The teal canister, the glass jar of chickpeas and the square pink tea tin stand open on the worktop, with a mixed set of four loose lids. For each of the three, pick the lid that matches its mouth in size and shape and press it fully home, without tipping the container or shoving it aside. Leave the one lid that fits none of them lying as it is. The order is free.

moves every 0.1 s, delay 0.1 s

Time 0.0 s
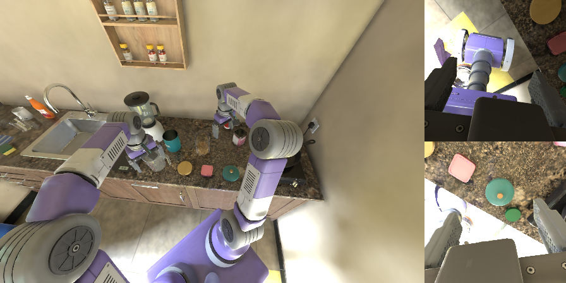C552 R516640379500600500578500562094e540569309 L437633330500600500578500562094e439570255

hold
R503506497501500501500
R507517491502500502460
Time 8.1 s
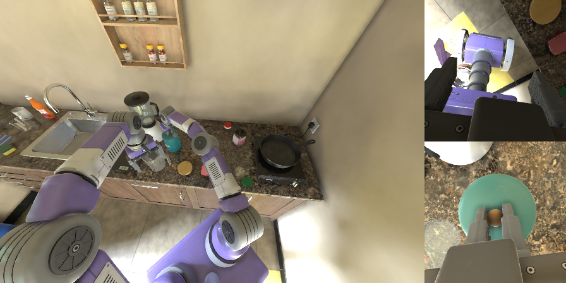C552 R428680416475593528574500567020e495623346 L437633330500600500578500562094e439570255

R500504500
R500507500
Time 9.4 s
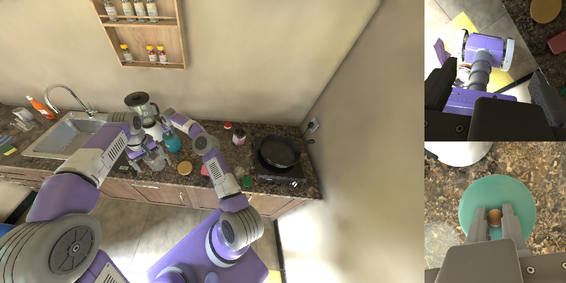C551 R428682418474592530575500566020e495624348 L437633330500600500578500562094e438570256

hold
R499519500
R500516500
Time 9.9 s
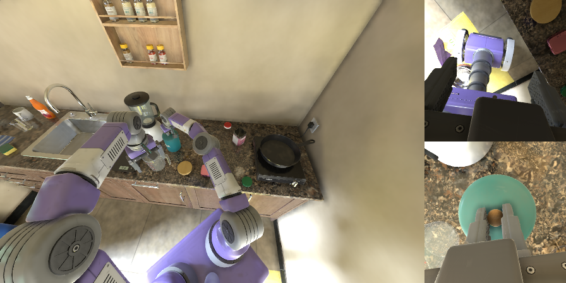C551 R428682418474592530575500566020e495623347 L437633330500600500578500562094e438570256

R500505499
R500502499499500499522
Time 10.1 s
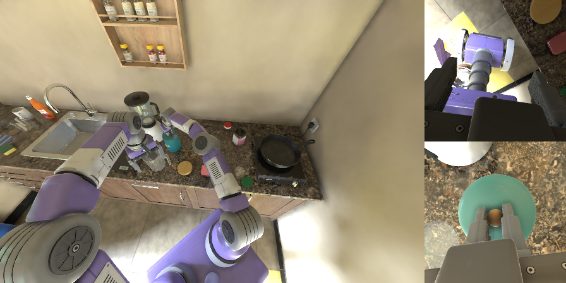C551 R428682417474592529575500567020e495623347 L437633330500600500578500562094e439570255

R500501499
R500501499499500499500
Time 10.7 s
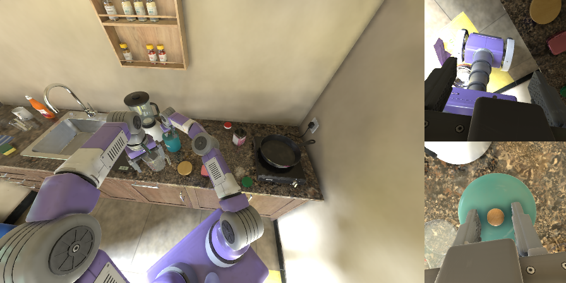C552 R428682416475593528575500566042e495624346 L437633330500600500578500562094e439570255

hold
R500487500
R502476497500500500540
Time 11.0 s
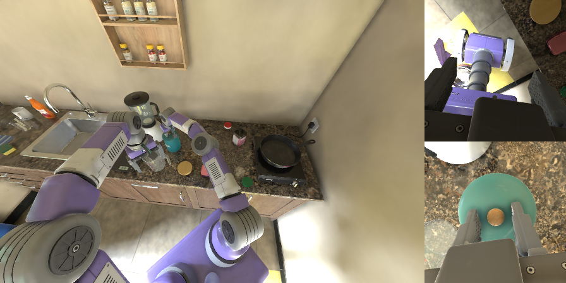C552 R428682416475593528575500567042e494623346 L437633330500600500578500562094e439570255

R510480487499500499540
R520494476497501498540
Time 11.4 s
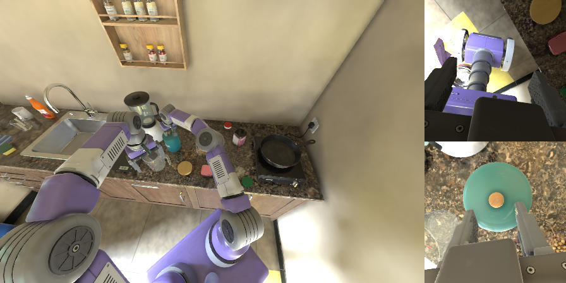C552 R432675411477594526575500566057e502615346 L437633330500600500578500562094e439570255

R534513456493501494500
R536515454492501493500e528474492
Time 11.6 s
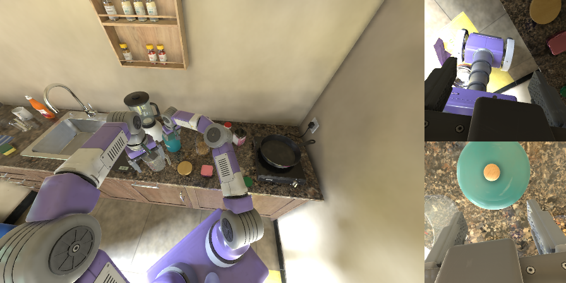C552 R438677403479595524576500566086e510608346 L437633330500600500578500562094e439570255

R535517454492502494500
R532520453492502494500
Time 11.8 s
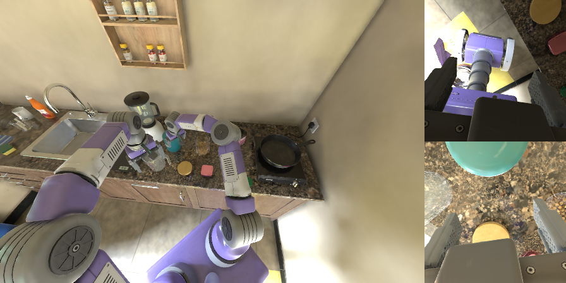C552 R446680393484597519576500565094e516603344 L437633330500600500578500562094e439570255

R529524453492501493500
R525527454492501493500
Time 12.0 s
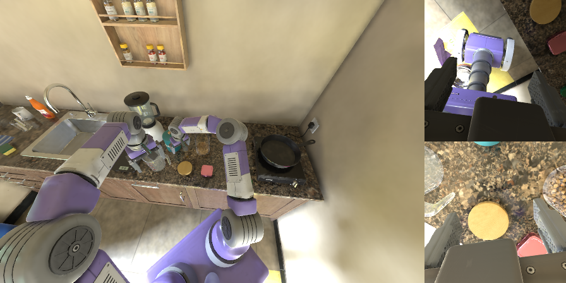C552 R453684383489598514577500564094e521599342 L437633330500600500578500562094e439570255

R522529455492502494500
R519531456493502495500
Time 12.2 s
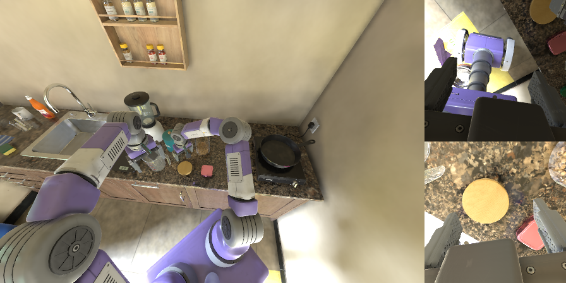C552 R459690374494599508578500563094e523597341 L437633330500600500578500562094e439570255

R515531460494501496500
R510527470496500497500
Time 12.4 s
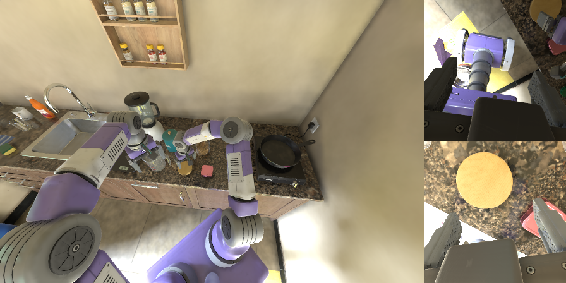C552 R463696364497600503579500562094e524597341 L437633330500600500578500562094e439570255

R506521482
R502511492
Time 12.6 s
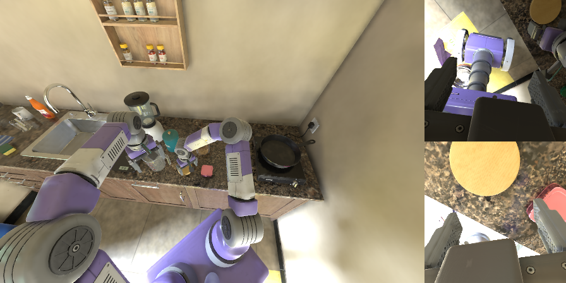C552 R465702357500600500579500562094e523598342 L437633330500600500578500562094e439570255

hold
hold
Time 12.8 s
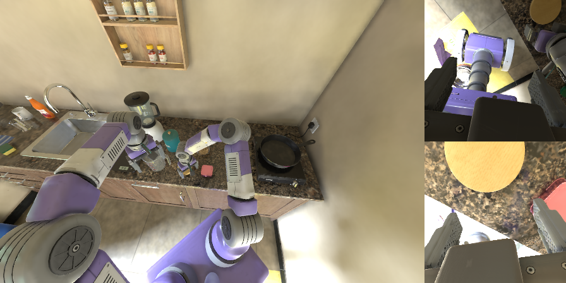C552 R466705355500600500579500562094e522599342 L437633330500600500578500562094e439570255

R497510504
R493521509
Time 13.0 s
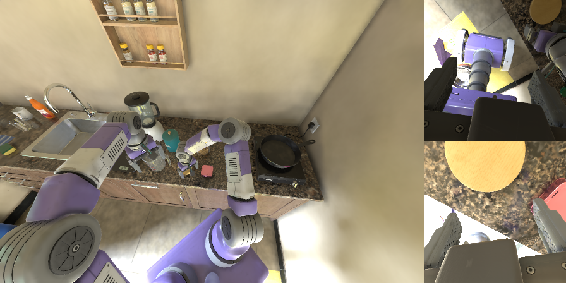C552 R466705355500600500579500562094e522599342 L437633330500600500578500562094e439570255

R492526511500499500500
R492524510
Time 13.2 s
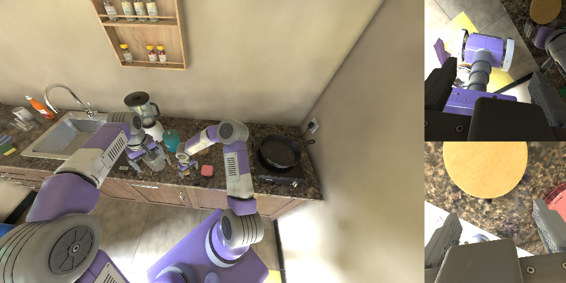C552 R464709357500600500579500562094e520602345 L437633330500600500578500562094e439570255

R493518509
R494511508
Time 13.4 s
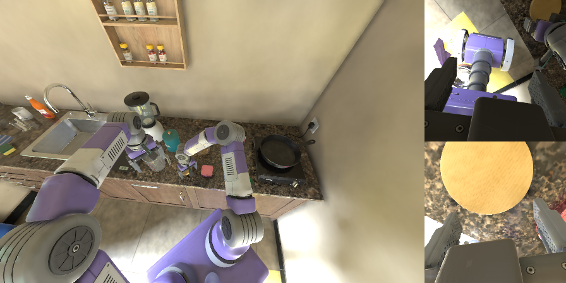C552 R463716359500600500578500562094e517609347 L437633330500600500578500562094e439570255

R495505507
R496502506
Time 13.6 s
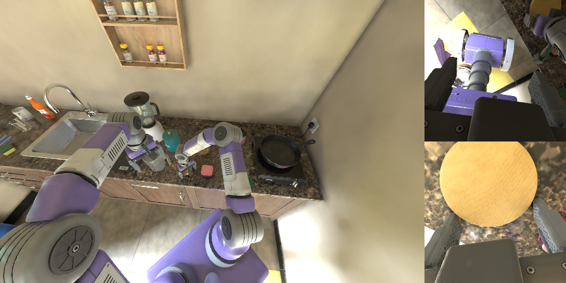C552 R461717361500600500578500562094e517610348 L437633330500600500578500562094e439570255

R496500504
R496499504
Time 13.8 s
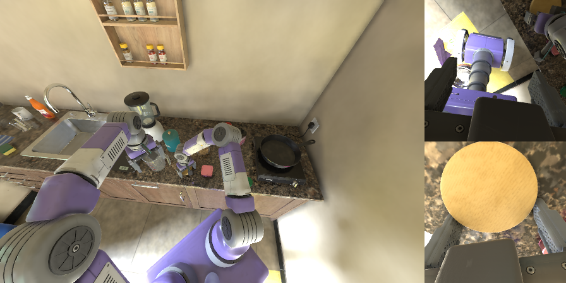C552 R461718362500600500578500562094e516611348 L437633330500600500578500562094e439570255

hold
hold
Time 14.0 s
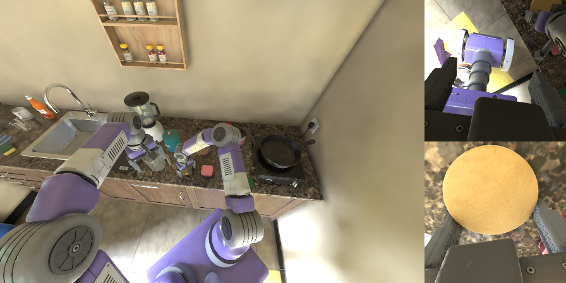C552 R460718363500600500578500562094e516611348 L437633330500600500578500562094e439570255

R500500500
R500500500500500500492
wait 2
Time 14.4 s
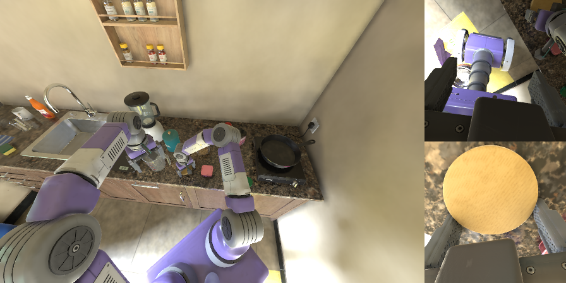C552 R460718363500600500578500562094e516611348 L437633330500600500578500562094e439570255

hold
hold
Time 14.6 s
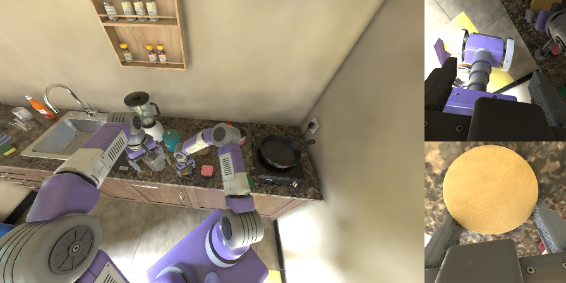C552 R460718363500600500578500562093e516612348 L437633330500600500578500562094e439570255

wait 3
R501487501
R503473503500502500500
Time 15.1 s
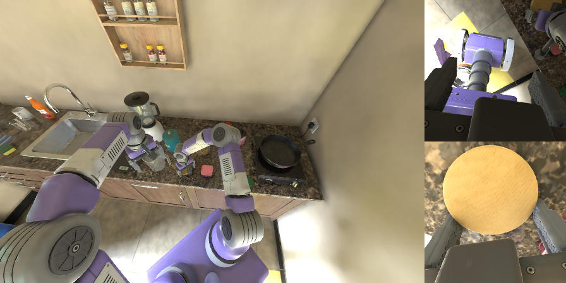C552 R460718363500600500578500562093e516612348 L437633330500600500578500562094e439570255

R506460507500504500500e512474489
R510453510500507500500
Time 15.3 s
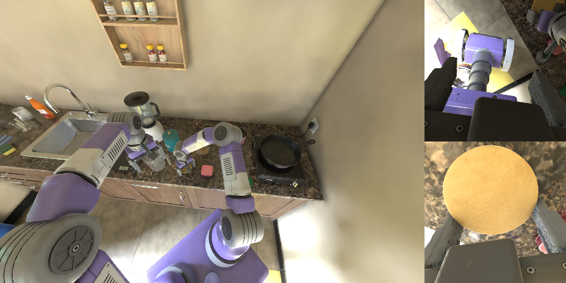C552 R460712364500600500579500561093e518608347 L437633330500600500578500562094e439570255

R510449513500509500500
R511448514500510500500
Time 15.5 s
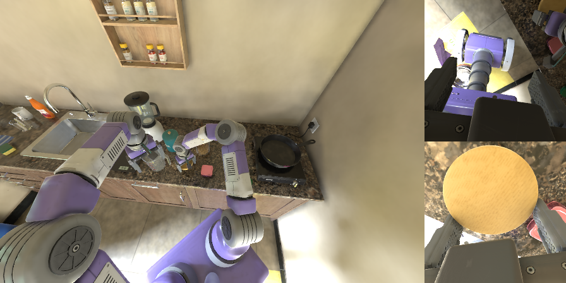C552 R463699366500600500583500556093e522599342 L437633330500600500578500562094e439570255

R510448515500510500500
R511450518500511500500
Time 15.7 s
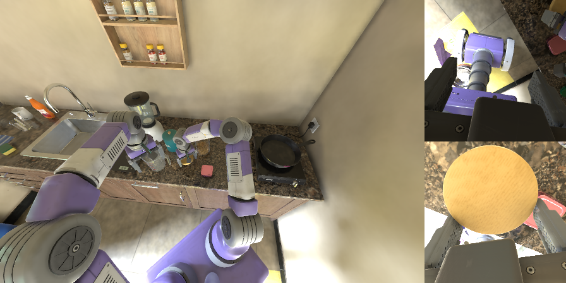C552 R464691369500600500586500552093e524596341 L437633330500600500578500562094e439570255

R516455523499511499500
R521462530499511500500
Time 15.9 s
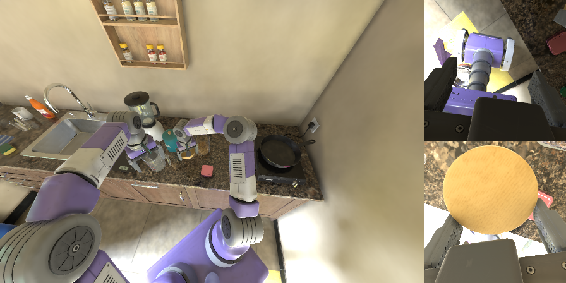C552 R467680372500600500590500544093e527592338 L437633330500600500578500562094e439570255

R527475537500511500500
R530486542501510500500
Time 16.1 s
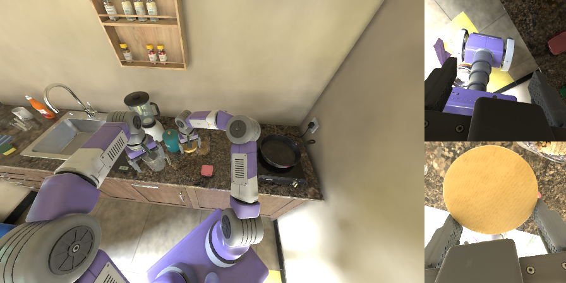C552 R471671378500600499593500537093e529590337 L437633330500600500578500562094e439570255

R531497543500508500500
R528505540500507500500
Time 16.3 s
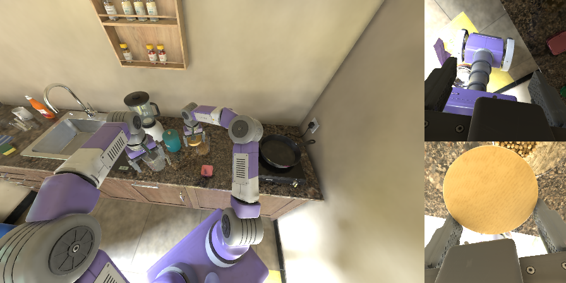C552 R477668387500600500595500530093e531592338 L437633330500600500578500562094e439570255

R520514528
R510518515
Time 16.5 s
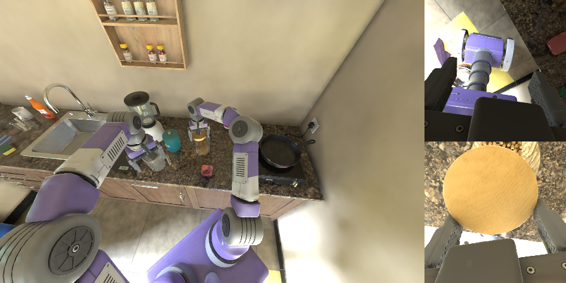C552 R484669396499600499597501525093e532595340 L437633330500600500578500562094e439570255

R503513505
hold
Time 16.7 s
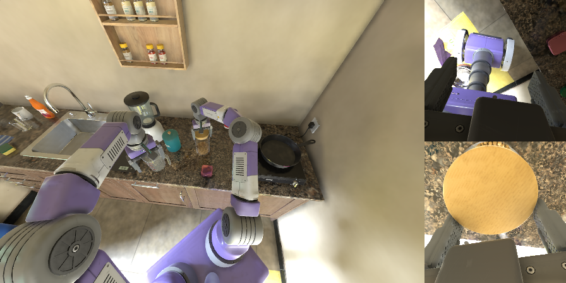C552 R486673399500600499597501524093e532598342 L437633330500600500578500562094e439570255

hold
hold
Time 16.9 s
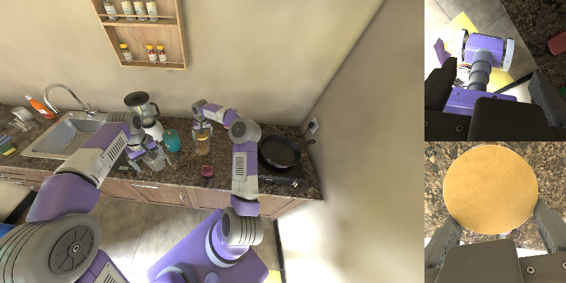C552 R487674400500600500597500524093e532599342 L437633330500600500578500562094e439570255

R499504501
R498508502
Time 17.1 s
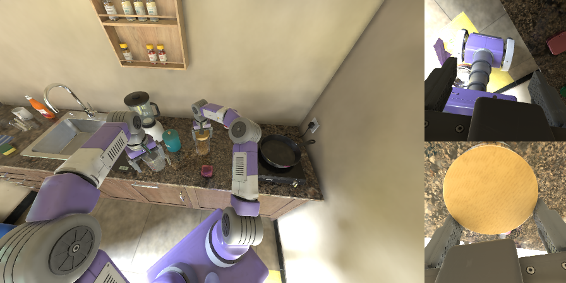C552 R486674400500600500597500524093e532599342 L437633330500600500578500562094e439570255

R499510502
R500509501
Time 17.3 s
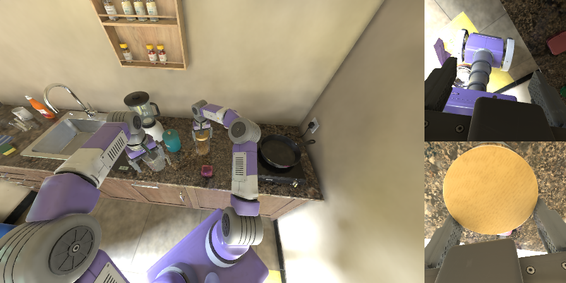C552 R486675400500600500597500524093e532600343 L437633330500600500578500562094e439570255

R500506500
hold
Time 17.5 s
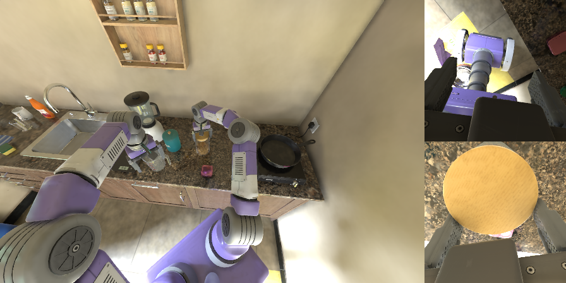C552 R486678400500600500597500524093e532601343 L437633330500600500578500562094e439570255

hold
hold
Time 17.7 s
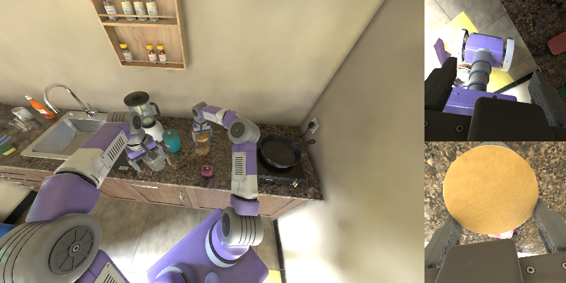C552 R486678400500600500597500524093e531601344 L437633330500600500578500562094e439570255

R500500500500500500490
R500501500500500500510
hold
R500500500
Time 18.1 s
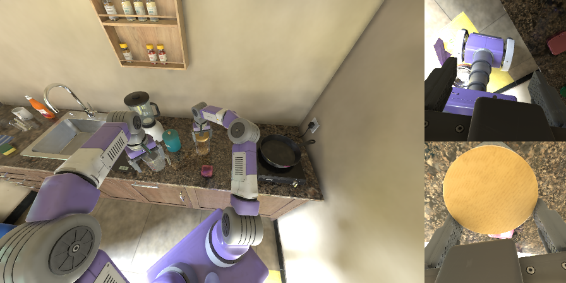C552 R486678400500600500597500524093e531601344 L437633330500600500578500562094e439570255

R500492498
R501485498500500500466
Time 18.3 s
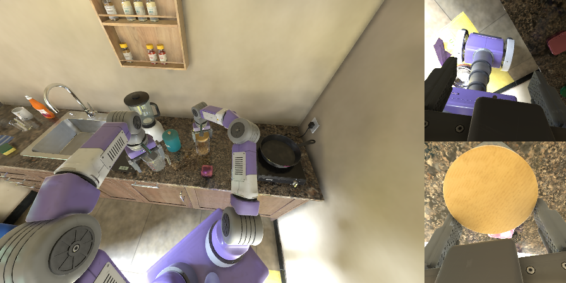C552 R486678400500600500597500524094e532601344 L437633330500600500578500562094e439570255

R499484503
R497490511
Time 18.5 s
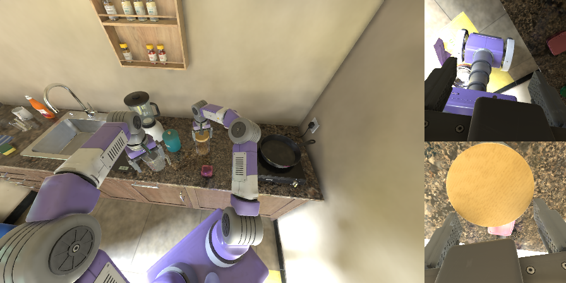C552 R486674400500600500597500524094e532600343 L437633330500600500578500562094e439570255

R495495516
R496499518
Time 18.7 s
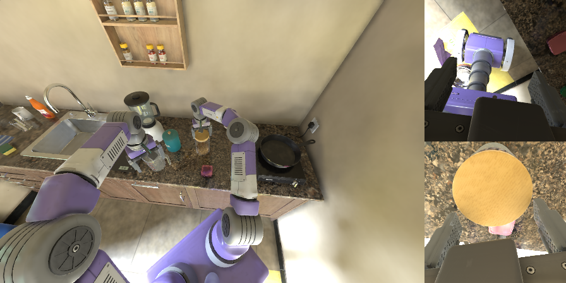C552 R485672403500600500597500524094e530600344 L437633330500600500578500562094e439570255

R497505513
R499509506
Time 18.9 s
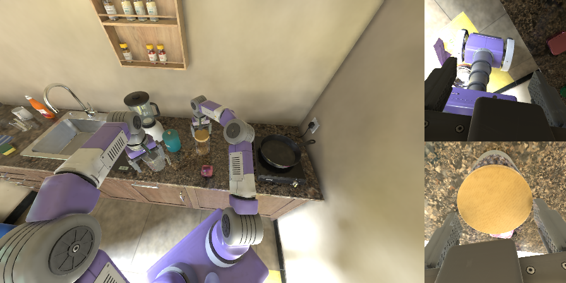C552 R485672406500600499597500524094e528604345 L437633330500600500578500562094e439570255

R500510502
R500510501
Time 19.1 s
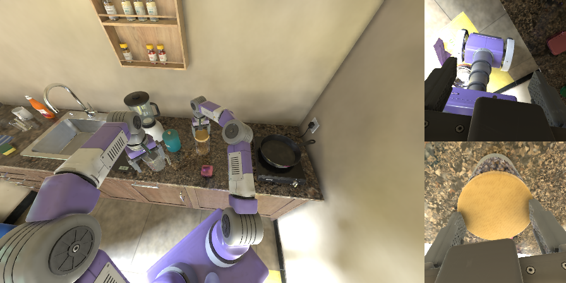C552 R484675407500600500597500524076e527606346 L437633330500600500578500562094e439570255

R500510500
R499514499
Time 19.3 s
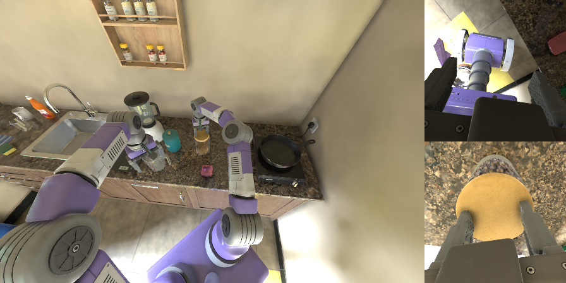C551 R484675408500600500597500524062e526606347 L437633330500600500578500562094e439570255

R499518500
R499520499e498504502
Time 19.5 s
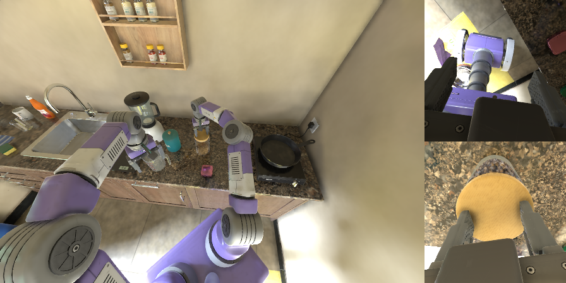C551 R484675408500600501597500524061e526606347 L437633330500600500578500562094e439570256

hold
R499521499
